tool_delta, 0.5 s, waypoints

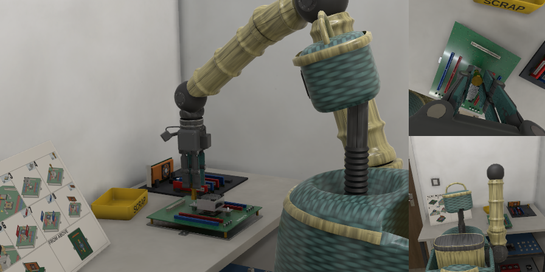R -45 530 1782, 0 100 0, 34 0 94, 22. Base. Camera 642, -1 22 97, 100 3 0

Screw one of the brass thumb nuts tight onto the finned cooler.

R501498508500500500498
